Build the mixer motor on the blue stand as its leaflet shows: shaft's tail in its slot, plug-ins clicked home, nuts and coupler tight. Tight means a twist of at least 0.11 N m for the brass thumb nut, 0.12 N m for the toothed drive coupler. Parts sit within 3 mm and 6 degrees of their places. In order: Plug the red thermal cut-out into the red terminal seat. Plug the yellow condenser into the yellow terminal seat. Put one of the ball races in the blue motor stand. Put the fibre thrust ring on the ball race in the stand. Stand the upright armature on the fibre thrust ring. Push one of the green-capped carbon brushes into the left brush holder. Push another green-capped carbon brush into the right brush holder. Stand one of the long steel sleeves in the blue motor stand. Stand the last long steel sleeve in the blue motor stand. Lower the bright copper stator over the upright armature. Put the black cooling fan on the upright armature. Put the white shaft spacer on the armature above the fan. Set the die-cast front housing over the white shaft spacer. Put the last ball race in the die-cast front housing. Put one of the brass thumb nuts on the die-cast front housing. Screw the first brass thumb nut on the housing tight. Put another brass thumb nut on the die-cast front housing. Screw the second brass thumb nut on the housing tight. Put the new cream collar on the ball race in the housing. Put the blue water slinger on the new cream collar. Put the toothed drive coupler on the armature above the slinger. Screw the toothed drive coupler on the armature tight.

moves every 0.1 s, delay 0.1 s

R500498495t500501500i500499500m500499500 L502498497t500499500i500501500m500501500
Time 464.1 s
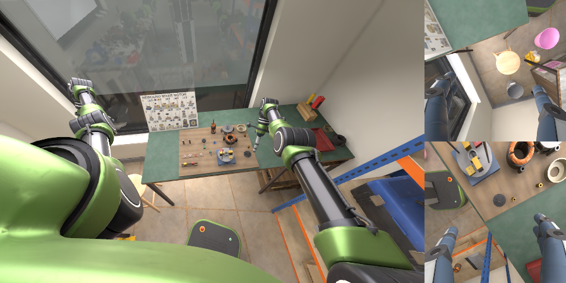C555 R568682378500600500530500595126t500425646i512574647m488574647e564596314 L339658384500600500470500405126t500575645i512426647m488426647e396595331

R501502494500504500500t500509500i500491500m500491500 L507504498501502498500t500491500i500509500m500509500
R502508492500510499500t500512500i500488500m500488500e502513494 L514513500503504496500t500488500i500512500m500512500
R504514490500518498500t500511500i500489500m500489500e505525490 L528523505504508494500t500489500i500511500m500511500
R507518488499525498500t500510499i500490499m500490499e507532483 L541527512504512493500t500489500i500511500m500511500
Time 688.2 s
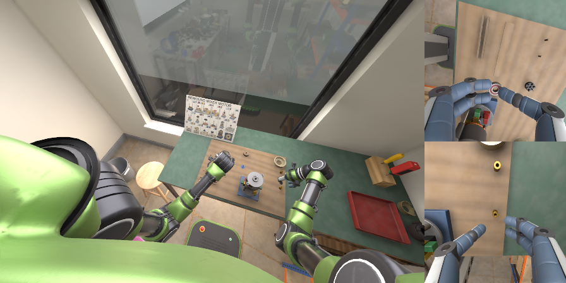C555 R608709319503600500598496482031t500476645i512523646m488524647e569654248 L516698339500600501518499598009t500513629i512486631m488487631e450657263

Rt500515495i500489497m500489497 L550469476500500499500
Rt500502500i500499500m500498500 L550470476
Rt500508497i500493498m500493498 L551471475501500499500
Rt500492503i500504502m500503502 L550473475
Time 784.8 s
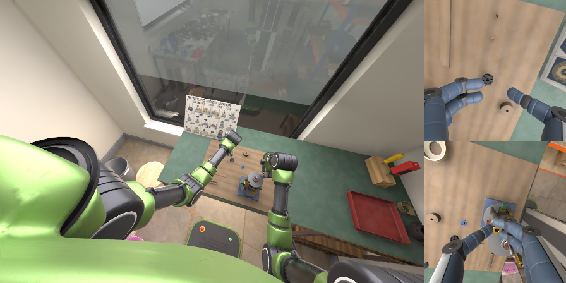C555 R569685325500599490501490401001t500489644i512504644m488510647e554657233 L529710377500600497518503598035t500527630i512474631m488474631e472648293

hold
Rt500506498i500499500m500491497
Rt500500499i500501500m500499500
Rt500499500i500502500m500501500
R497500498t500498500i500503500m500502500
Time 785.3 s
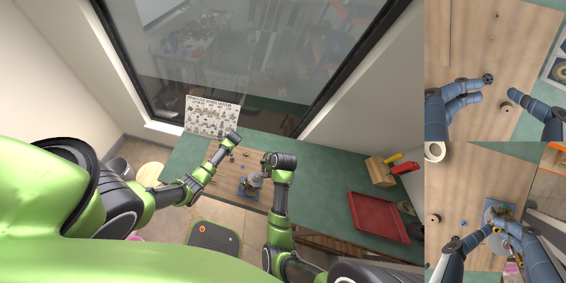C555 R569685325501599490500490401004t500487644i512505645m488511648e554657233 L529710377500600497518503598035t500527630i512474631m488474631e472648293

Rt500497500i500504500m500503499
Rt500492501i500511501m500509499
Rt500492501i500515502m500510499
Rt500496501i500515501m500507499
Ri500507501m500502500
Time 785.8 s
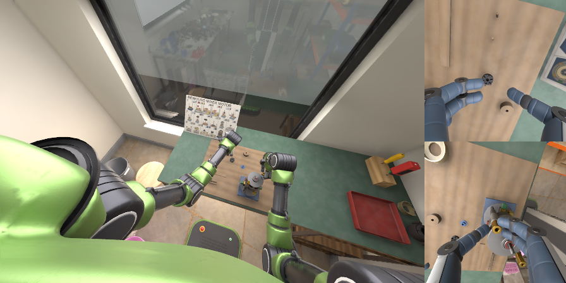C555 R568685325501599490500490401019t500481645i512515646m488519647e554657233 L529710377500600497518503598035t500527630i512474631m488474631e473648293

Ri500501500m500499500
hold
Rt500499500i500498500
hold
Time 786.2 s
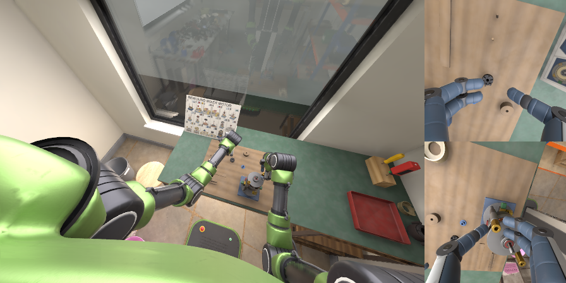C555 R568685325501599490500490401024t500480645i512521646m488521647e554657233 L529710377500600497518503598035t500527630i512474631m488474631e473648293

R499499499
R499497499
R499493499
R499488499
R500482499
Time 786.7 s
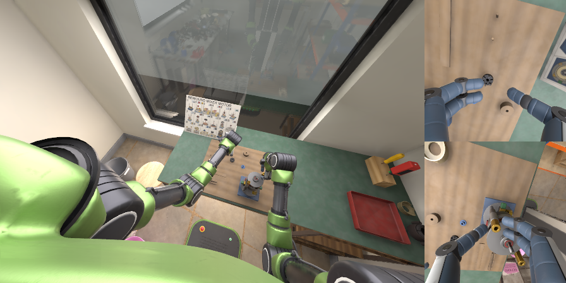C555 R568684325501599490500490401024t500479645i512520646m488520647e554657233 L529710377500600497518503598035t500527630i512474631m488474631e473648293

R498478498500494500500
R495475497500485500500
R489476494500474500500
R482479490499467500500
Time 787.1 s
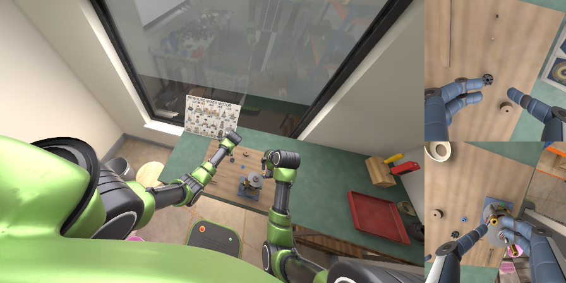C555 R568678325501599490507490401024t500479645i512520646m488520646e555657236 L529710377500600497518503598035t500527630i512474631m488474631e473648293

R477485487499463500500
R474490485500461501500
R473495485500461501500
R472499484500461501500
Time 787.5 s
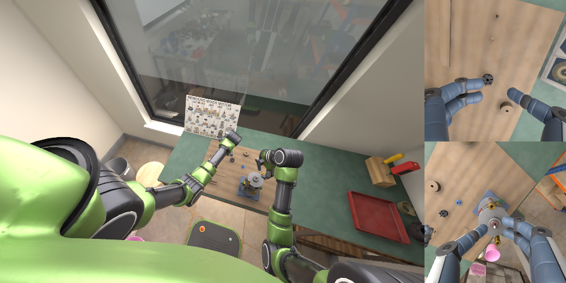C555 R561672321506599491547489412024t500479645i512520646m488520646e554657236 L529710377500600497518503598035t500527630i512474631m488474631e473648293

R473503485499461500500
R474507485499461500500
R476512487499462501500
R479516488500465501500
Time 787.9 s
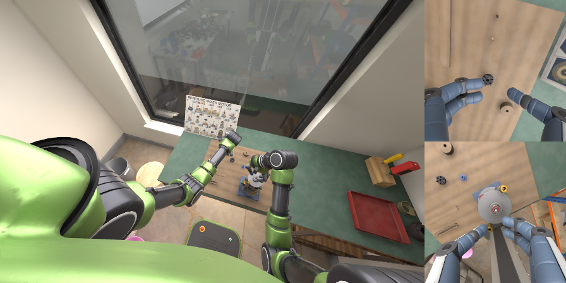C555 R552672317510599494581489443024t500479645i512520646m488520646e554657234 L529710377500600497518503598035t500527630i512474631m488474631e473648293

R484517491500470501500
R490516493500476501500
R495512496499484501500
R498507498500492500500
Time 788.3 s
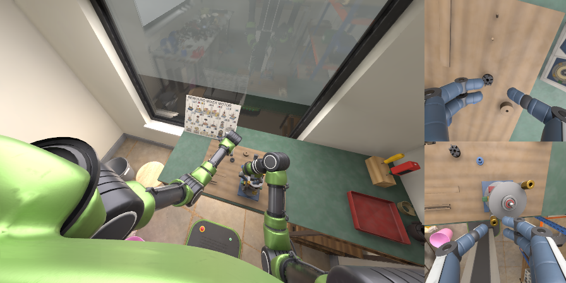C555 R546678313511599498597489478024t500479645i512520646m488520646e553657232 L529710377500600497518503598035t500527630i512474631m488474631e473648293

hold
hold
hold
R500504499t500502500i500498500m500498500
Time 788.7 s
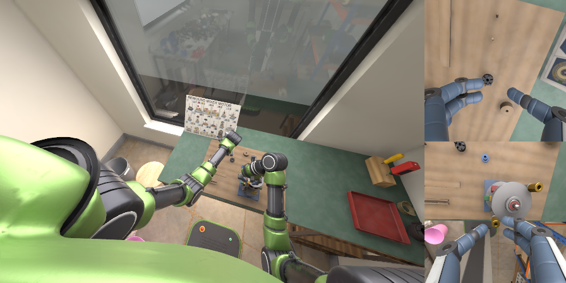C555 R546680313511599499598489485024t500479645i512520646m488520646e553657232 L529710377500600497518503598035t500527630i512474631m488474631e473648293

R500508499t500505499i500497499m500496499
R500511499t500502500i500499500m500498500
R499510499t500505498i500496499m500495499
R499508499t500499501i500500501m500500501
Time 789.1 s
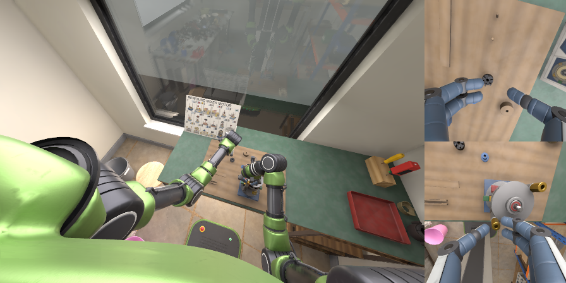C555 R546683313511599499598489485019t500482645i512518646m488518646e553657231 L529710377500600497518503598035t500527630i512474631m488474631e473648293

R499506499t500504499i500497499m500497499
Rt500498502i500501501m500502501
Rt500498501
Ri500502501
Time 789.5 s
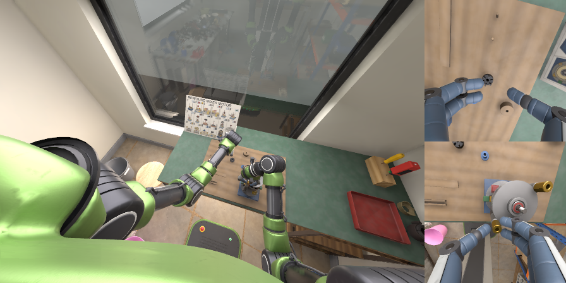C555 R546685313511599499598489485017t500483645i512517646m488516646e553657230 L529710377500600497518503598035t500527630i512474631m488474631e473648293

Rm500501500
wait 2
Rt500505500i500495500m500495500
hold
Rt500505500i500495500m500495500
Rt500505500i500495500m500495500
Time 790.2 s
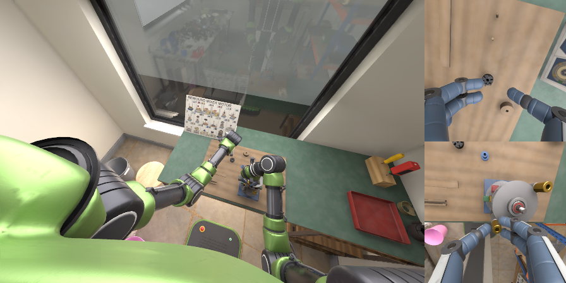C555 R546685313511599499598489485012t500485646i512514647m488514647e553657230 L529710377500600497518503598035t500527630i512474631m488474631e473648293

Rt500505500i500495500m500495500
Rt500505500i500495500m500494500
Rt500503499i500497499m500497499
Rt500509495i500493496m500493496
Rt500515492i500489494m500489494
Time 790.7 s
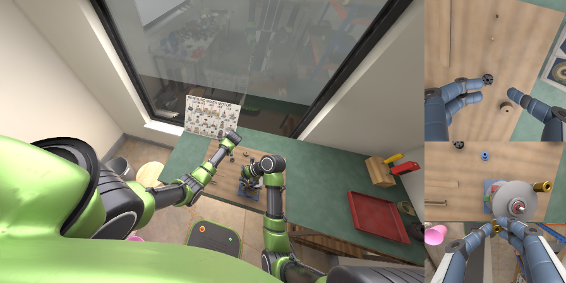C555 R546685313511599499598489485006t500488646i512511647m488511647e553657230 L529710377500600497518503598035t500527630i512474631m488474631e473648293

Rt500516492i500488495m500488494
Rm500488495
hold
R500499499500505500500i500489495
R500499499500515500500
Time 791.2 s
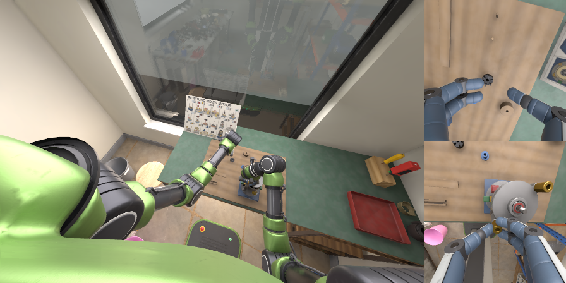C555 R546685313511599499598489485003t500489645i512510646m488510646e553657230 L529710377500600497518503598035t500527630i512474631m488474631e473648293

R500499500500526500500
R500499500500534500500
R501499500500540500500
R501499500500544500500
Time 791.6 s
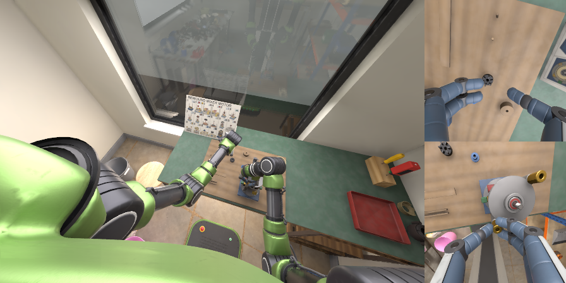C555 R546685313510599496591489461003t500489645i512509646m488510646e553657228 L529710377500600497518503598035t500527630i512474631m488474631e473648293

R502499500500546500500
R501499499501546500500
R501499499501542500500
R500499498501537499500i500495498m500486494
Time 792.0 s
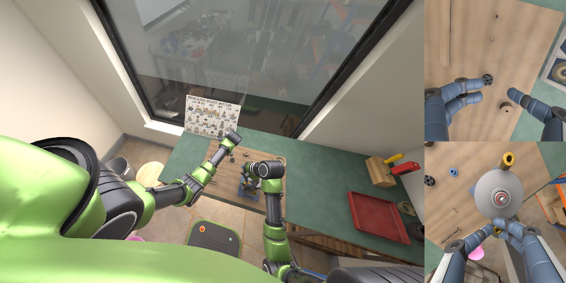C555 R546685314506599491559489420001t500490645i512505644m488511647e553657223 L529710377500600497518503598035t500527630i512474631m488474631e473648292

R500499498501527499500
R499499498500516499500i500498499m500484493
R499499497500507500500
hold
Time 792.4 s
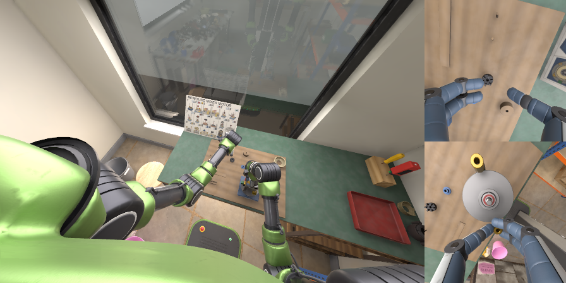C555 R546685314503599490528490405001t500490644i512503644m488513647e553657221 L529710377500600497518503598035t500527630i512474631m488474631e473648292

hold
Rt500511495i500500499m500487494
Rt500504499i500499500m500495499
Rt500499500i500501500m500501500
Rt500498500i500502500m500502500
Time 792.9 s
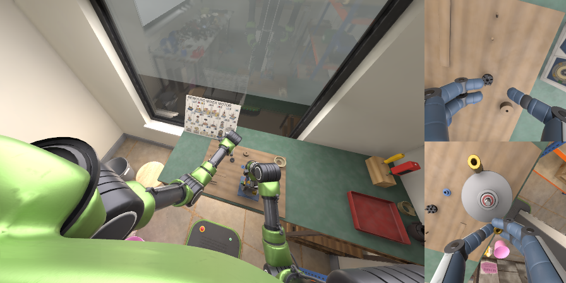C555 R546685314502599490526490404002t500490645i512503644m488513647e553657221 L529710377500600497518503598035t500527630i512474631m488474631e473648292

Rt500497499i500504500m500503499
Rt500496500i500506501m500504500
Rt500495500i500513502
Ri500516503m500501500
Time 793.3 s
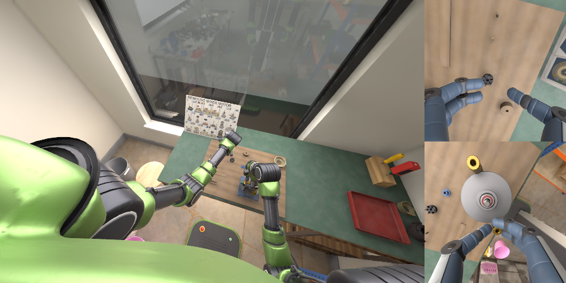C555 R547685314503599490526490404009t500485645i512504643m488517647e553657221 L529710377500600497518503598035t500527630i512474631m488474631e472648292

Ri500517503
Rt500499501i500508502
R499500500500498500500i500500501
R499500499500490500500m500499499
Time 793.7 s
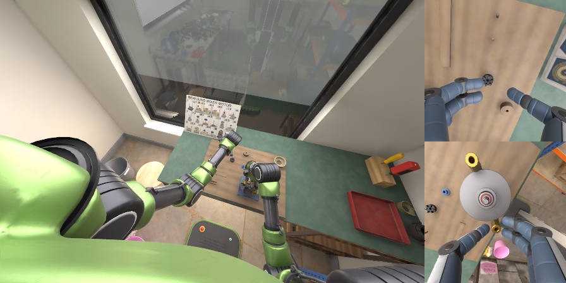C555 R546685314503599490526490404020t500482645i512521647m488518647e554657221 L529710377500600497518503598035t500527630i512474631m488474631e473648293

R498500498500480500500
R498499497500470500500
R498499497500463500500
R498499498500457500500i500499500
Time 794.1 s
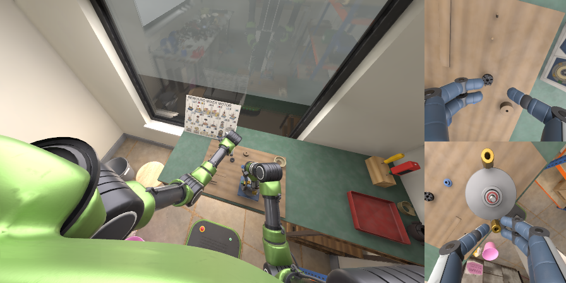C555 R546685313505599491549489413018t500482646i512518647m488517646e553657222 L529710377500600497518503598035t500527630i512474631m488474631e473648293

R499500498500455500500
R499499498500455500500
R499499498500456500500
R499499498500461501500
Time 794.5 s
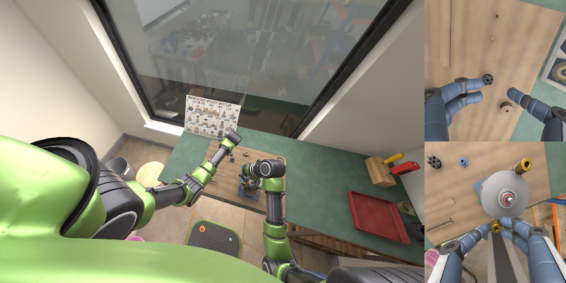C555 R546685313510599495586489450018t500482646i512517647m488517646e553657225 L529710377500600497518503598035t500527630i512474631m488474631e473648293

R499499498500467501500
R499499499500479500500
hold
R500500499
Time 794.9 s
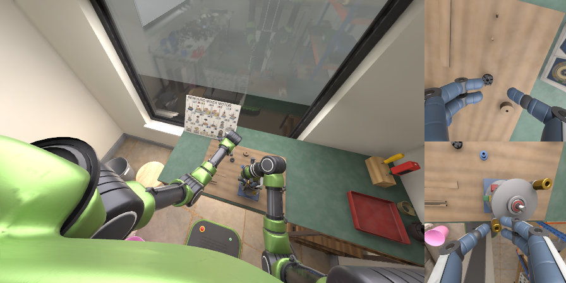C555 R546685313510599499598489484018t500482646i512517647m488517646e553657229 L529710377500600497518503598035t500527630i512474631m488474631e473648293

hold
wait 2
Rt500506500i500494500m500496501
hold
Rt500506500i500494500m500495500
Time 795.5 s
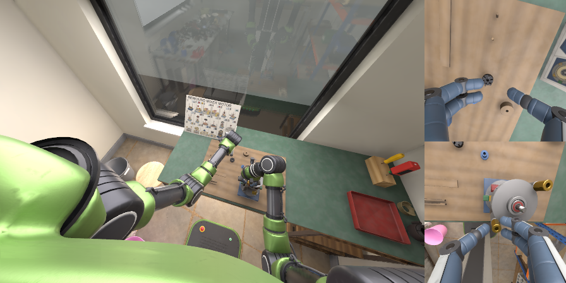C555 R546685313511599499598489485016t500483646i512516647m488516647e553657230 L529710377500600497518503598035t500527630i512474631m488474631e473648293

R499499499t500506500i500494500m500494500
Rt500501499i500499499m500494499
Rm500494500
Rt500503499i500496499m500499500
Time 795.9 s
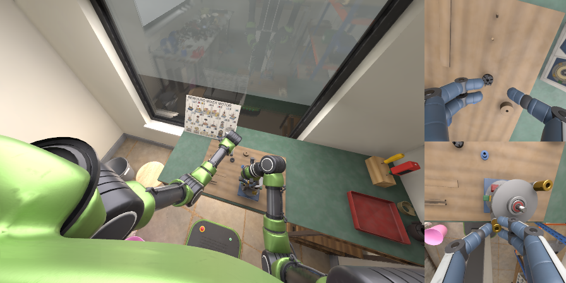C555 R546685313511599499598489485007t500487647i512512648m488510647e553657230 L529710377500600497518503598035t500527630i512474631m488474631e473648293

Rt500510497i500491497m500496498
Rt500515494i500488496m500493496
Rm500492496
Ri500488495m500493497
hold
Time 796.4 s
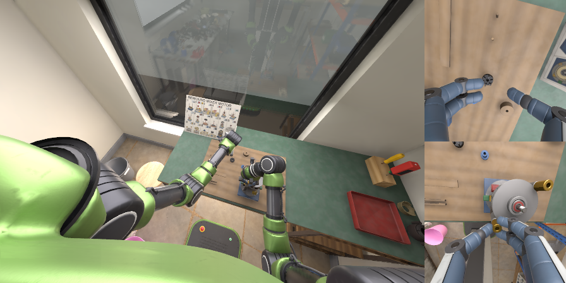C555 R546685313511599499598489484003t500489645i512512647m488507646e553657230 L529710377500600497518503598035t500527630i512474631m488474631e473648293

R500499499500505500500t500512495m500495498
R500499500500514500500
R500499500500525500500t500513495i500487495m500495498
R500499500500534500500t500512495i500488495m500496498
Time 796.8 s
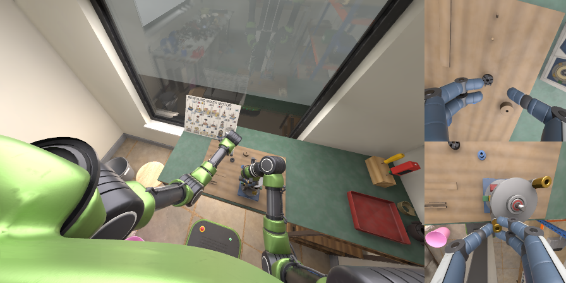C555 R546685313510599497596489475002t500489645i512511647m488506646e553657229 L529710377500600497518503598035t500527630i512474631m488474631e473648293

R500499500500541500500t500514494i500487495m500495498
R501499500500545500500t500515493i500486494m500494497
R501499500501546500500t500517492i500486494m500491496
R501499499501546500500m500490495
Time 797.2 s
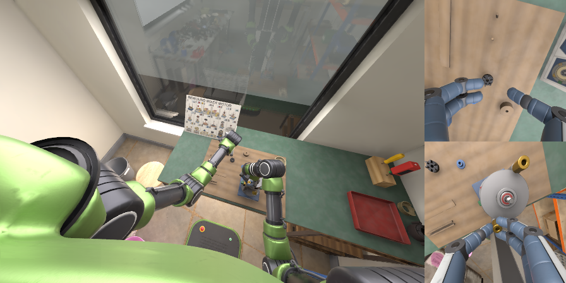C555 R546685313508599492574489434002t500489646i512510647m488507646e553657225 L529710377500600497518503598035t500527630i512474631m488474631e473648292

R500499499501542500500
R499499498500537500500i500490495m500487494
R499499498500528500500
hold
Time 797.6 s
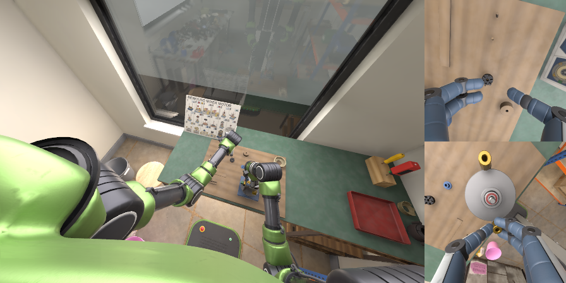C555 R546685314503599490535489407002t500490645i512507646m488510647e553657222 L529710377500600497518503598035t500527630i512474631m488474631e472648292

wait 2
R498499498500501500500
hold
Rt500516492i500490495m500487494
Rt500502498i500503500m500500499
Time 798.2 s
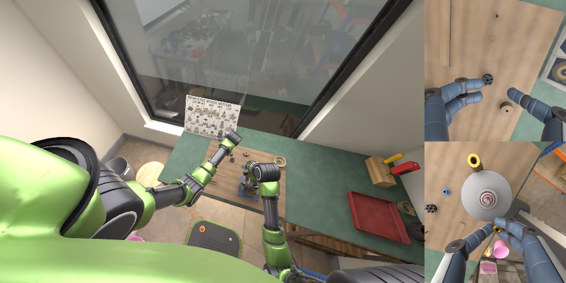C555 R546685314502599490526490404002t500490645i512507646m488510647e553657221 L529710377500600497518503598035t500527630i512474631m488474631e473648293

Rt500476502i500521503m500525502
Rt500463502i500538502m500541500
R498500498t500460500i500544499
R499500498t500474498i500530498m500524498
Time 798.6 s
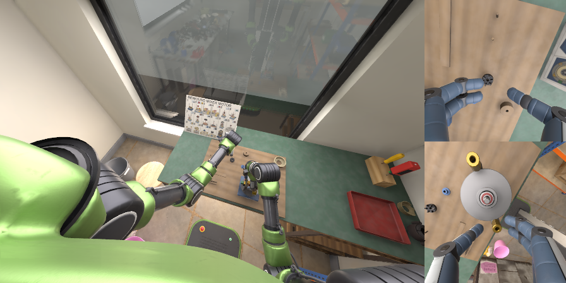C555 R546685314502599490526490404055t500463648i512532649m488538649e553657221 L529710377500600497518503598035t500527630i512474631m488474631e473648293

Ri500515498
hold
hold
hold
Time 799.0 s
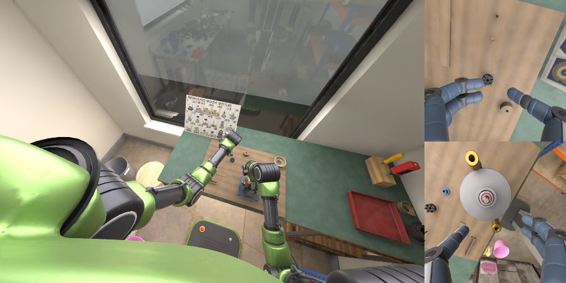C555 R546685314502599490526489404092t500445646i512554647m488553647e553657221 L529710377500600497518503598035t500527630i512474631m488474631e473648293

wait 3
R500496499
R500491499
R499484499
R501479500
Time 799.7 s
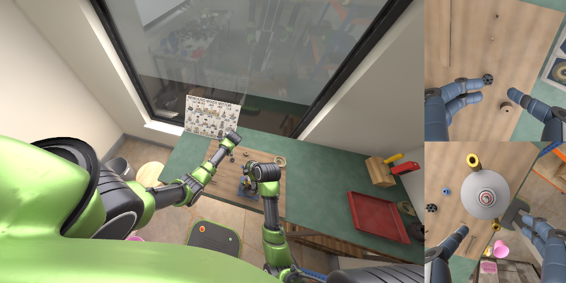C555 R546683314502599490526490404092t500445646i512554647m488553647e553657222 L529710377500600497518503598035t500527630i512474631m488474631e473648293

R511474507
R523472516501501500500
R537477526
R547485533
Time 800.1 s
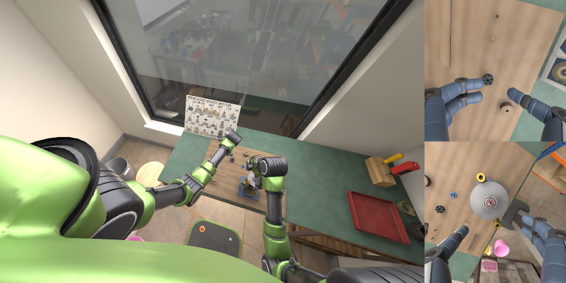C555 R551675317502600491526490404092t500445646i512554647m488554647e553657227 L529710377500600497518503598035t500527630i512474631m488474631e473648293

R553495536501501500500
R555503537
R555510536502501500500
R554516536
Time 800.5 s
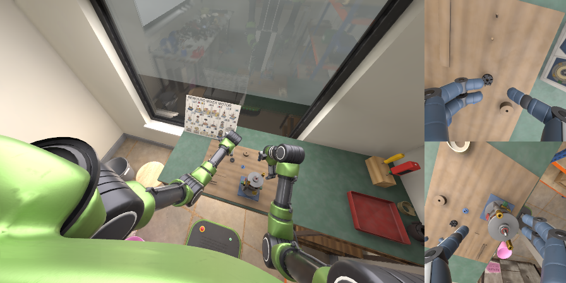C555 R569673329501600491525491404092t500445646i512554647m488554647e556656241 L529710377500600497518503598035t500527630i512474631m488474631e473648293

R552521535502501499500
R551526535502502499500
R549530534
R548534532502501500500
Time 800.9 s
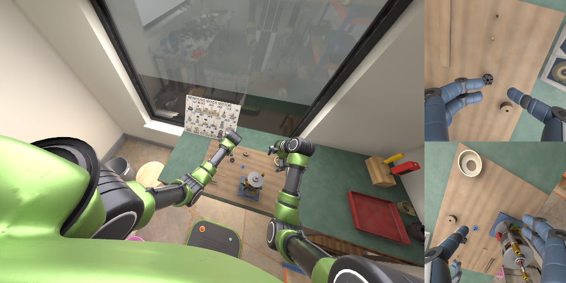C555 R587681342501600492523492403092t500445646i512554647m488554647e562654251 L529710377500600497518503598035t500527630i512474631m488474631e473648293

R546538531502501500500
R544540530503501500500
R541543528
R539545527503501499500
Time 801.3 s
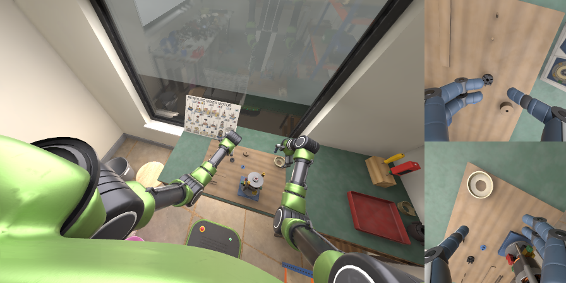C555 R604694353500600494522494403092t500445646i512554647m488554647e569650261 L529710377500600497518503598035t500527630i512474631m488474631e472648292

R535545524
R529543521502501499500
R521537515
R513530509
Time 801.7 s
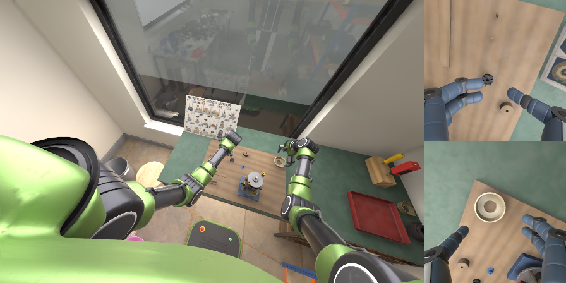C555 R616710361500600495521495402092t500445646i512554647m488554647e577643270 L529710377500600497518503598035t500527630i512474631m488474631e472648292

R506518504
R502508501
hold
hold
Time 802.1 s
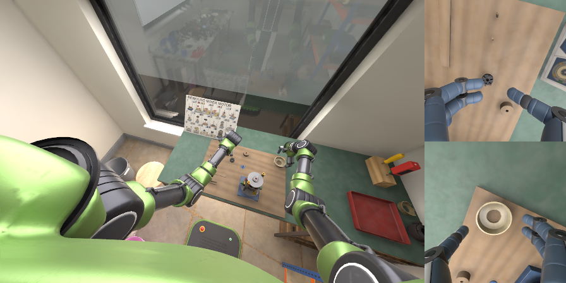C555 R619716363501600496521496402092t500445646i512554647m488554647e580640275 L529710377500600497518503598035t500527630i512474631m488474631e472648292

hold
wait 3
R498498500
hold
hold
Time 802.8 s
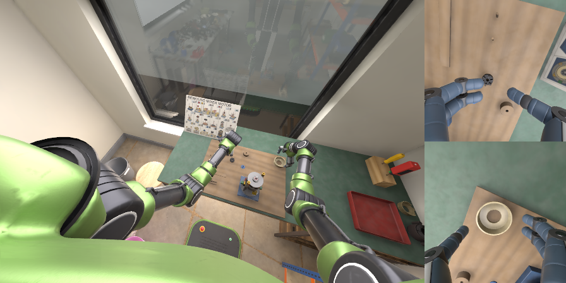C555 R619716363501600496521496402092t500445646i512554647m488554647e580640275 L529710377500600497518503598035t500527630i512474631m488474631e472648292

hold
R499507499
R499515499
R499520499
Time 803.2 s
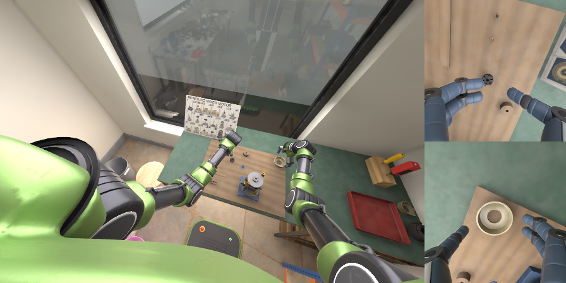C555 R619718364501600496521496402092t500445646i512554647m488554647e580639275 L529710377500600497518503598035t500527630i512474631m488474631e472648292

R499520499
R499516499501500500500
R499512499
R499509498
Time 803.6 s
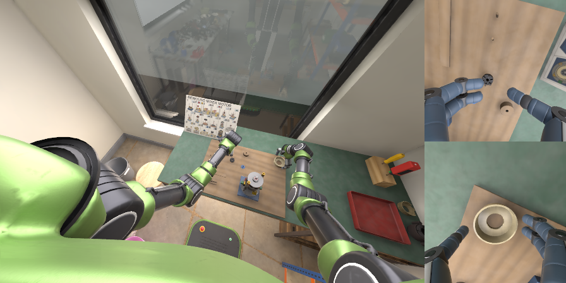C555 R619724364501600496521496402092t500445646i512554647m488554647e582637277 L529710377500600497518503598035t500527630i512474631m488474631e472648292

R499506499
R499503499
R499501499
R499500499
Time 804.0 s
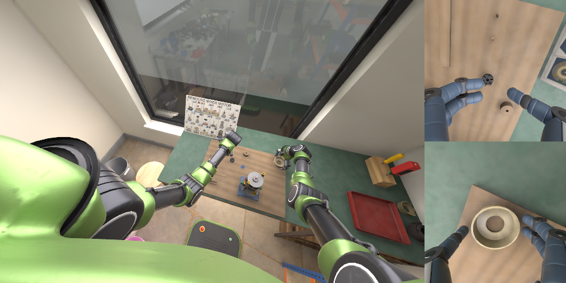C555 R619727364501600497521497402092t500445646i512554647m488554647e582636279 L529710377500600497518503598035t500527630i512474631m488474631e472648292

hold
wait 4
R498498498
hold
hold
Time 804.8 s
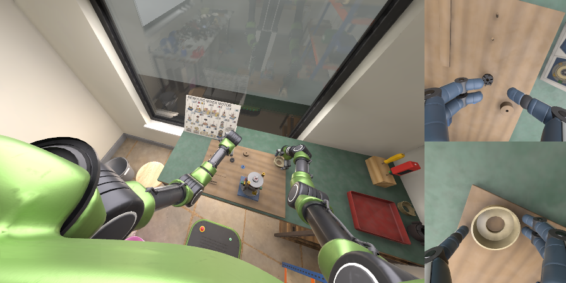C555 R619727364501600497521497402092t500445646i512554647m488554647e583636279 L529710377500600497518503598035t500527630i512474631m488474631e472648292

hold
Rt500504500i500497500m500496500
Rt500512500i500489500m500489500
Rt500512500i500489500m500489500
Rt500501500i500500499m500499500
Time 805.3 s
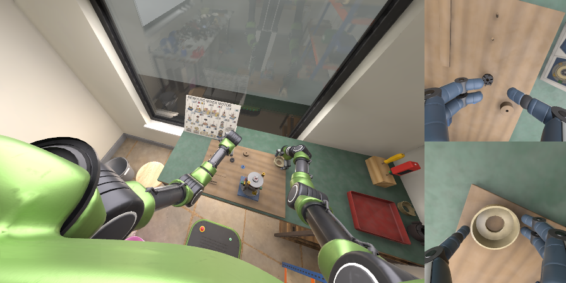C555 R619727363501600497521497402084t500449646i512551647m488550647e582636279 L529710377500600497518503598035t500527630i512474631m488474631e472648292

Rt500505500i500497500m500496500
Rt500512499i500492500m500491500
Rt500519498i500485500m500486499
Rt500516498i500487499m500486499
Rt500518498i500485499m500484499
